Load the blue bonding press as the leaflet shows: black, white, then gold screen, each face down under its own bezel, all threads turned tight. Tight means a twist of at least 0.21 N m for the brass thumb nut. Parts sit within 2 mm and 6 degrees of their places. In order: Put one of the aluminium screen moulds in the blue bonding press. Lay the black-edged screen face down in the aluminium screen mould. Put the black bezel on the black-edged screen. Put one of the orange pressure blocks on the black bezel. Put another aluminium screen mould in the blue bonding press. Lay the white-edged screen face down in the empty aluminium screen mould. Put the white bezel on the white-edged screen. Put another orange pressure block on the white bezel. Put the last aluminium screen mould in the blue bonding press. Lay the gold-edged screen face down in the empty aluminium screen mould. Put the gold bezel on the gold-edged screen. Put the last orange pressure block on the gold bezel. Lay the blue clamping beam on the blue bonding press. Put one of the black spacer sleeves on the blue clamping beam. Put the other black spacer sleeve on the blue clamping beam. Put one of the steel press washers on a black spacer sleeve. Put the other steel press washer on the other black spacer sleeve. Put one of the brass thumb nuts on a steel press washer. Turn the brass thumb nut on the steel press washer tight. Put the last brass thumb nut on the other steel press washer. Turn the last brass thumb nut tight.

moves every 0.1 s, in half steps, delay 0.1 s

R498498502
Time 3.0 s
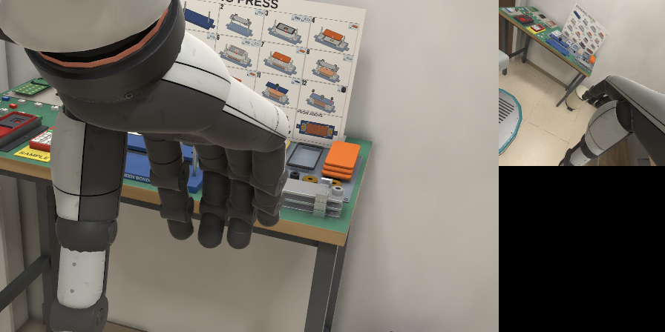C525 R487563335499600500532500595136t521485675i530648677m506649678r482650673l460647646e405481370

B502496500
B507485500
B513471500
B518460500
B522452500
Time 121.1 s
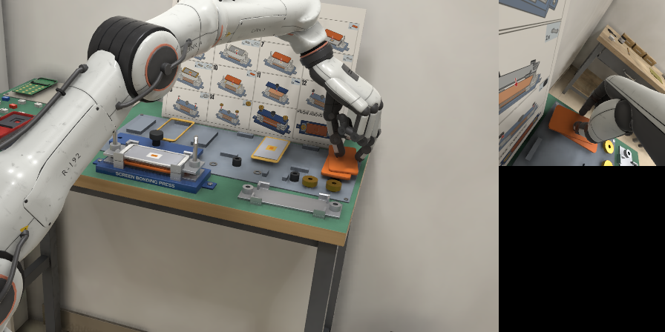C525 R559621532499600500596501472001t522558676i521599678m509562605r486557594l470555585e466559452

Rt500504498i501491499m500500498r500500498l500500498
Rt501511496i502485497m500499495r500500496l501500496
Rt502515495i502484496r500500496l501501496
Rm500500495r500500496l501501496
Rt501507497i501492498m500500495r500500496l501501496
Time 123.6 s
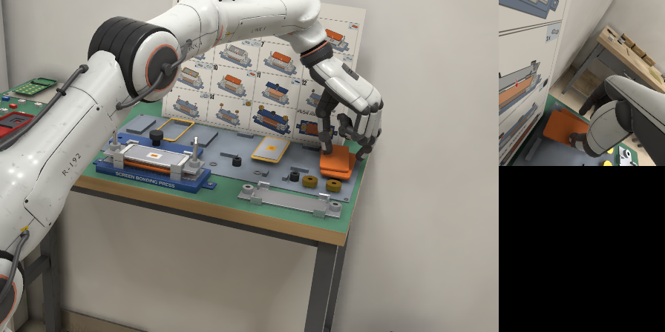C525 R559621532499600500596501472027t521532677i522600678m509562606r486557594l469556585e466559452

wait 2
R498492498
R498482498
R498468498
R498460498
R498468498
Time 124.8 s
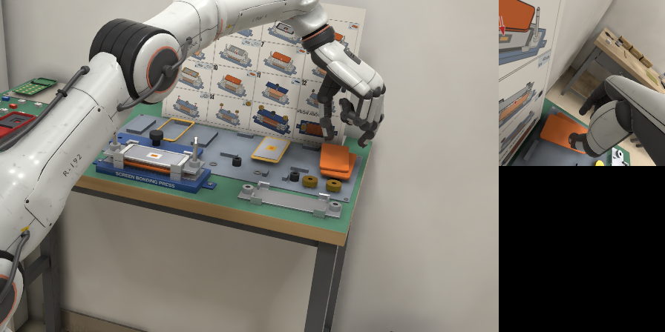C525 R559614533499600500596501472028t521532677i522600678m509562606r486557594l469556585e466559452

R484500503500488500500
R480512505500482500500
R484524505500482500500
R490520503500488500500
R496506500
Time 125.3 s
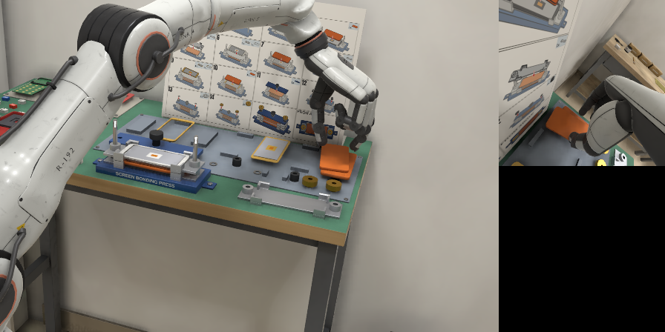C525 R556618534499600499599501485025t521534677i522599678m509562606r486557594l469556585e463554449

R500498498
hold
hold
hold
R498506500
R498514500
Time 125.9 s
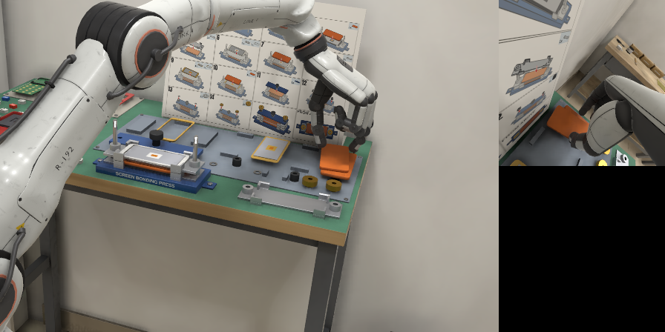C525 R556618534499600499599501486025t521534677i522599678m509562606r486557594l469556585e463553449

R498516500
R498512498500502498500
R498508498
R500506498500500500500
hold
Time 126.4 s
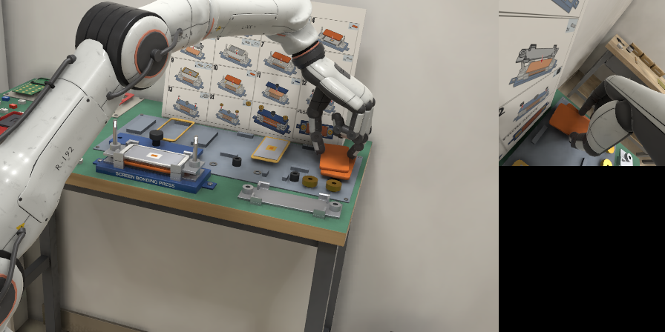C525 R555622534500600499599500485025t521534677i522599678m509562606r486557594l469556585e463554449

R500500498
hold
Rt500501500
Rt500503500i499497500
Rt500505500i499495500
Rt500506500i500495500
Rt500506500i500493500
Rt500506500i500493500
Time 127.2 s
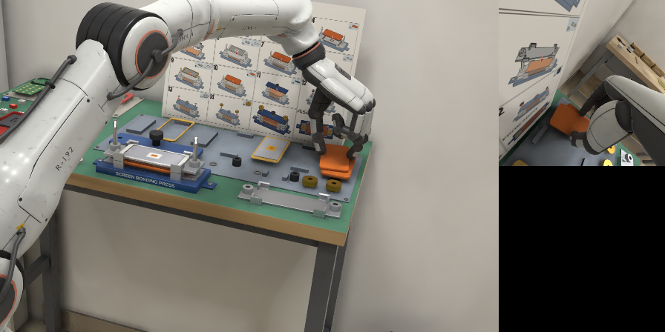C525 R556622534500600499599500485020t521538677i521597679m509561605r486557594l469556585e463554449

Rt500501499i500492499
Ri501491499
Rt500503499i500496499
Rt501510499i502491498m500500498r500500499l501500498
Rt501517497i502485496m500499495r500500496l501500496
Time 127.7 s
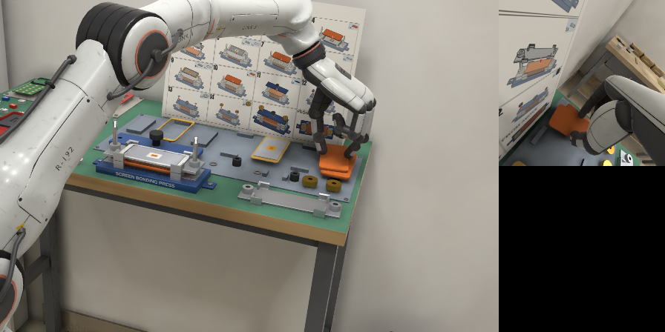C525 R556622534500600499599500485018t521537677i521591679m509562605r486557594l469556585e463554449

Rt502522495i503480494
Rm500500495r500500496l501501496
Rm500500495r500500496l501501496
Rr500500496
Rm500500496r499501496l500501497
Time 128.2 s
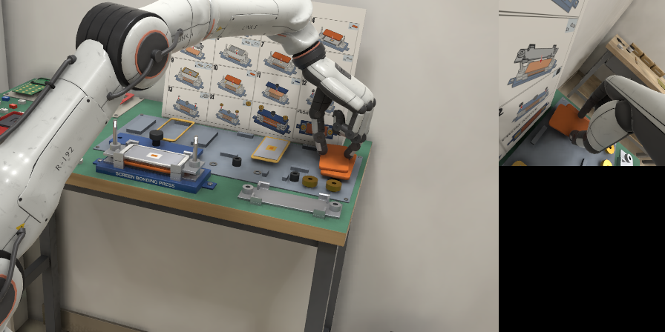C525 R556622534500600499599500485017t521538677i521591679m509561598r486557587l470557578e463554449

Rm500500496r499501496l500501497
hold
R498500500m500500496r500501496l500501497
R498498500
R498494498m500501497r500502498l500501498
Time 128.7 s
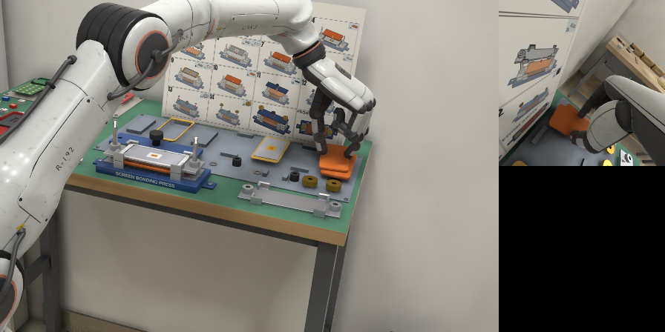C525 R556622534500600499599500485017t521538677i521591679m509561592r486558581l469558574e463554449

R498484498
R498472498500498500500m500502498r499502499
R494456496500494500500
R488446495500488500500
R476436491502480500500
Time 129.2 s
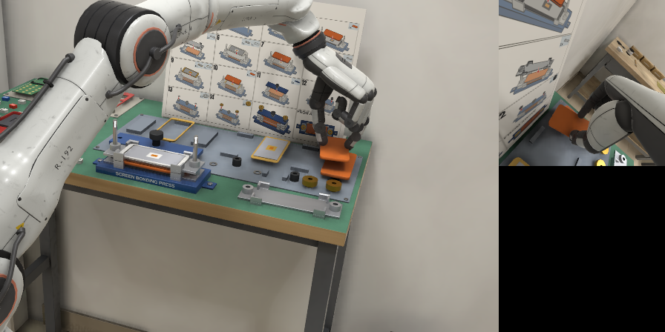C525 R555617534499600499599500487018t521538677i521591679m510563589r486560580l469559573e462553448

R461432488502470500500
R443436481502466500500
R431450477500464502500
R423464476500464502500
R421474476502464502500
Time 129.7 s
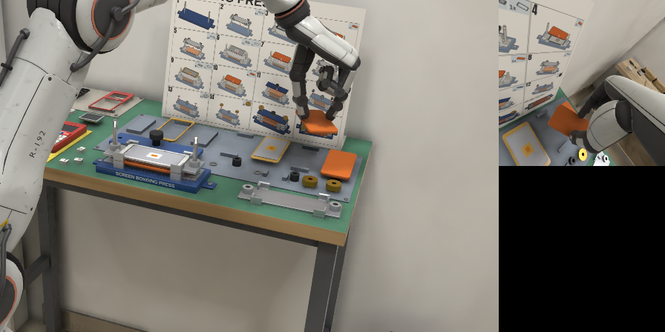C525 R543601531500600499599501514018t521538677i521591679m510564589r485560580l469559573e453539435

R419482476502464502500
R417490474502464502500
R415494474502464502500
R417496474500466504500
R419498474500466504500
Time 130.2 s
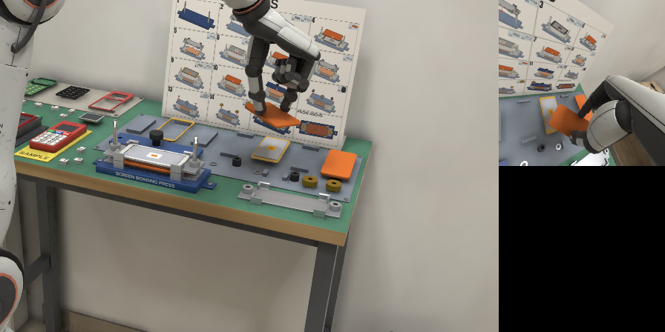C525 R519597524500600500587500550018t521538677i521591679m510564589r485560580l469559573e439527416

R417500474500464504500
R417498474502464502500
R417498476502464504500
R417498476500464504500
R417498476500464504500
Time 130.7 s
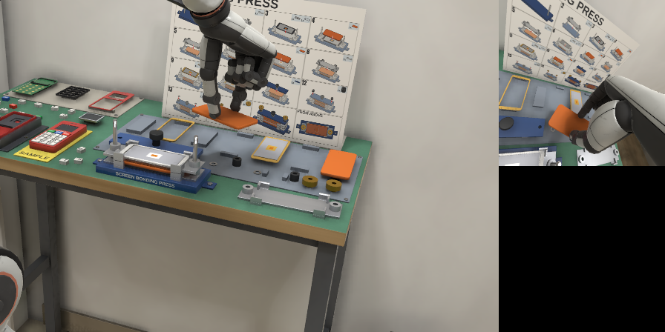C525 R498597519499600501568500573018t521538677i521591679m510564589r485560580l469559573e429523400

R417498474500464504500
R419502474500464504500
R417512476500464504500
R421524480500468504500
R445544485500478504500
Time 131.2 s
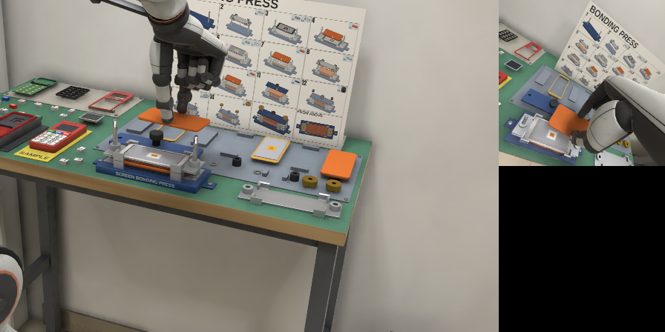C525 R473599512498600500537500593018t521538677i521591679m510564589r485560580l469559573e422523387

R467558490500486504500
R486558497
R496544500
R500526500
R502508498
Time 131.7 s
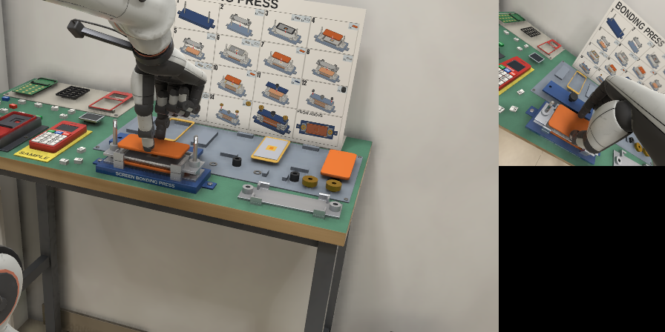C525 R467612510497600500528501596018t521538677i521591679m510564589r485560580l469559573e421524385

hold
hold
hold
R500502500498502500500
R500504500498504498500
R500504498500504498500
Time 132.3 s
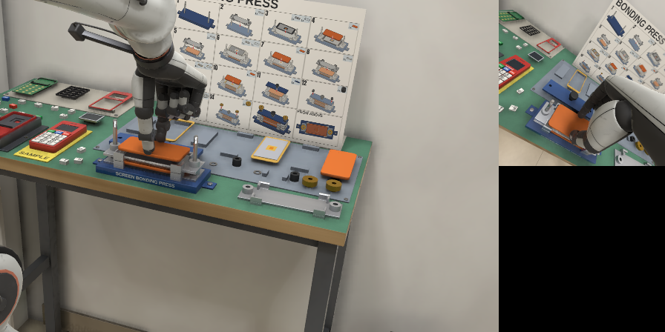C525 R467613510496600500529501596018t521538677i521591679m510564589r485560580l469559573e421523386

R500502498
R500504500
R500506500
R500506498
R502506498
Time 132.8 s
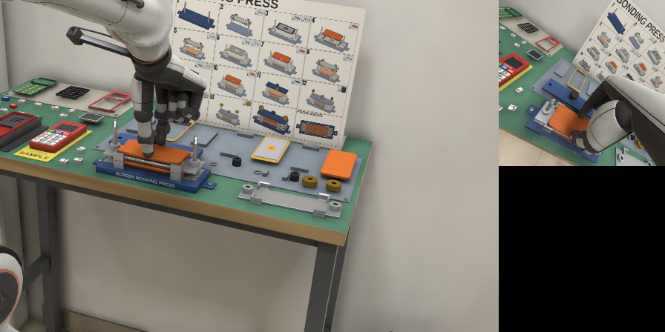C525 R467615510497600500531501595018t521538677i521591679m510564589r485560580l469559573e421523386

hold
R500504498
hold
hold
Rt502519495i503483495m500500502r500501500
Rt501509497i501493497m499501505r500498503l501498505
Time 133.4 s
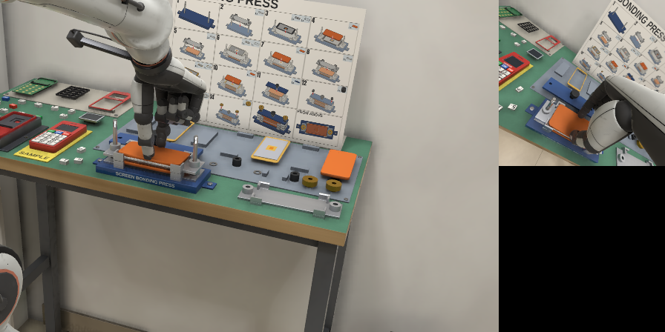C525 R467615510497600500531501595018t521538677i521592679m510564589r485560580l469559573e421523386

Rt500498499i500505499m499498513r500498509l502496507
Rt500494499i499509499m500499508r500497512l501498506
Rt500493500i499509500l500499503
Rm500500503r500499504l500500502
Rt500498500i500501500m500500503r500500502l500500502
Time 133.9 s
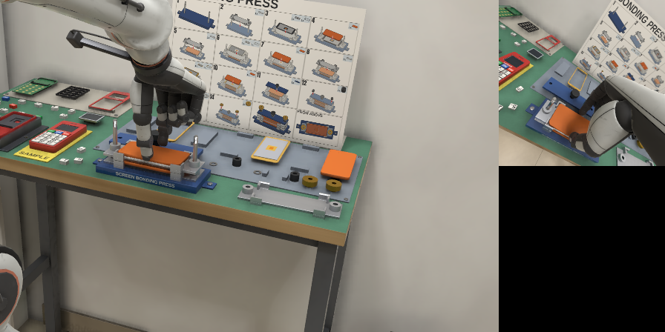C525 R467616510497600500531501595027t521534676i521600678m509562599r486557592l469556580e421523386

Rm500500503l501500502
R500492500m500500503l501500503
R500478500
R508462498m499500503l500500502
R520448493
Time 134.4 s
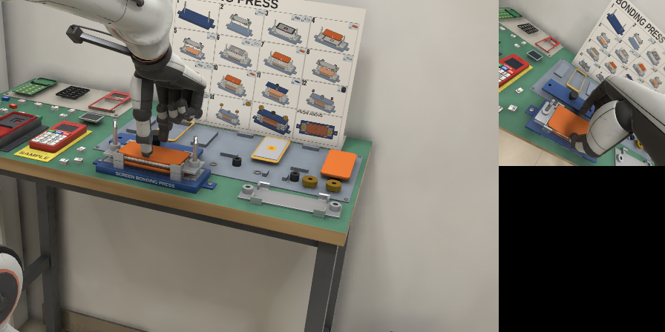C525 R467613510497600500531501595029t521532676i521602678m509562604r486557594l470556584e421524385

R543446486500498500500m500500501
R571454478
R589472473498498500500
R599486473498498498500
R601496473498498498500
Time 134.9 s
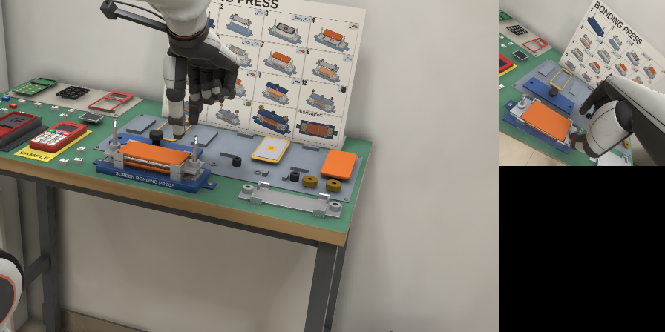C525 R484602505497600500529501596029t521532676i521602678m509562605r486557594l469556584e420523387

R601500471500498498500
R601504469500498498500
R599506471
R599516473498498496500
R595528471
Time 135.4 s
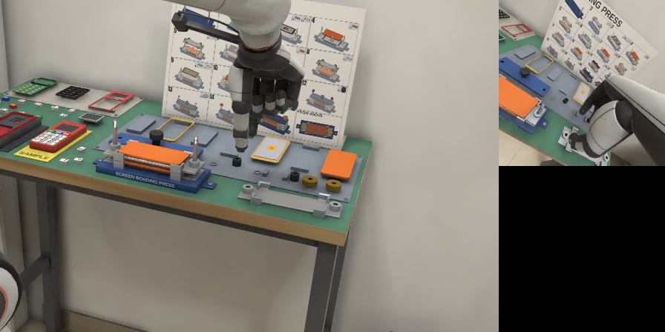C525 R511603497498600500527501596029t521532676i521602678m509562605r486557594l469556584e428523397

R583544474
R567560481500498498500
R543568488500498496500
R522560493
R506542496
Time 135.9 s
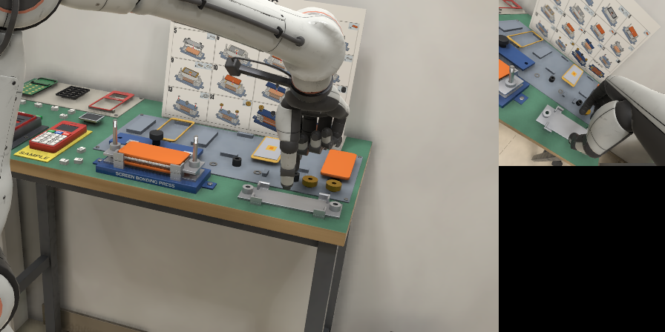C525 R528616492499600499525501597029t521532676i521602678m509562605r486557594l469556584e441525404

R500520498
R498504500
R496500500
hold
hold
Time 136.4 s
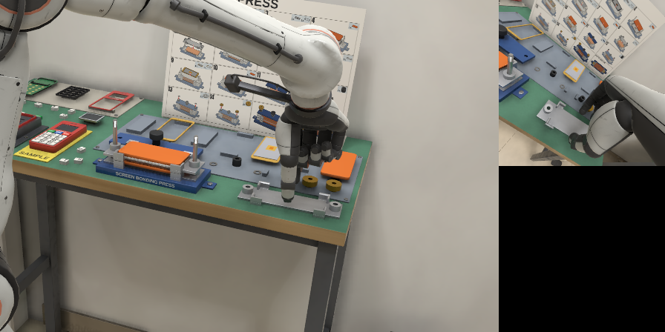C525 R529622491500600499525501597029t521532676i521602678m509562605r486557594l469556584e443526405

hold
R498500500t500504500i500496500
R498504500
R498508500t500504500i500496500
R500510500t500503500i500496500
R500510498t500503500i500496500
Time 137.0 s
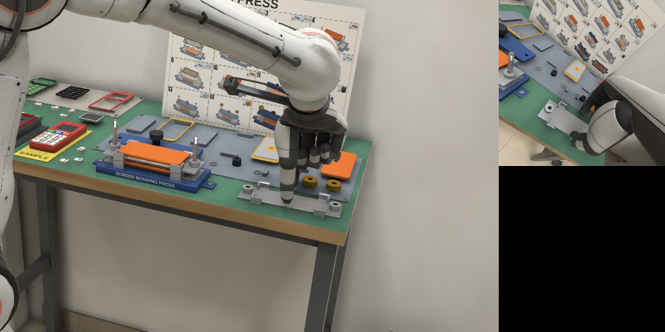C525 R529623492500600499525501597023t521536676i522598678m509562605r486557594l469556584e443526405

R498510498t500502500
R498508498t501510498i501490498m500500497r500501497l501500498
R498508500t501500500i500499500m500500501r500501500l501500500
R500506500t500507499i500493499m500500499r500500498l501500499
R500506500t499496501i499504501m500500502r500500502l500500501
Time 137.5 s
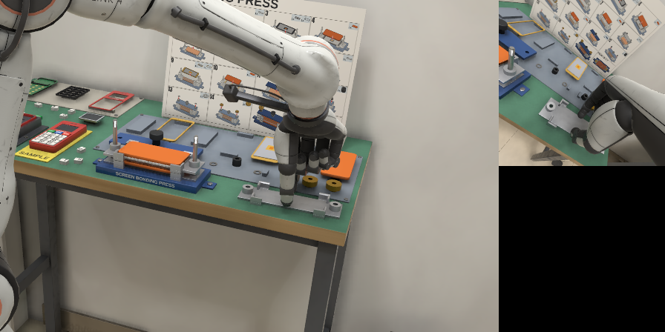C525 R529626492500600499525501597014t522542676i522591677m509561604r486557593l470556584e443526406

Rr500500501
hold
Rt500497501i499504501
hold
Rt500502500i499499500
Rt500506500i500494500
hold
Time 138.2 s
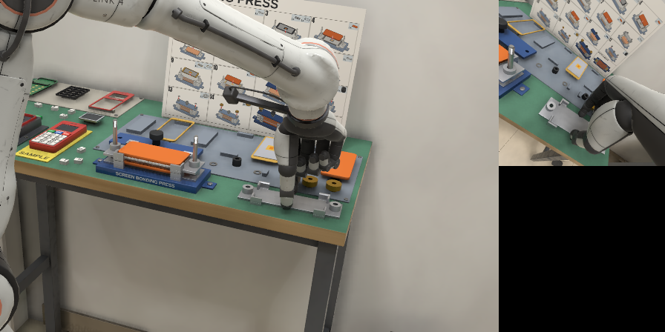C525 R529626492500600499525501597017t521539677i521594678m509562605r486557594l470556584e444526406

Rt500505500i501493500
Rt500500499i501493500
Ri501493500
Rt501507499i501492498
Rt501517496i502483494m500500496r500500497l501500497
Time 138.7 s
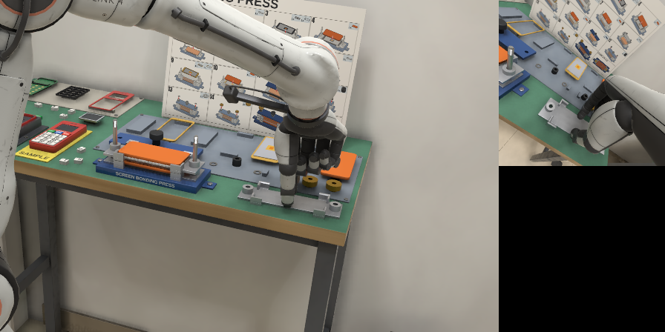C525 R529626492500600499525501597012t521542676i522588679m509561605r486557594l470556584e444526406

R498504496t502527492i504474489m500499495r500500496
Rt503529491i505471489m500500495r500500496l501501496
Rt503524493i505474491m500500495r500500496l501501496
Rt502511496i502489496m500500495r500500496
Rt502513496i502487495m500500496r500501496l500501497
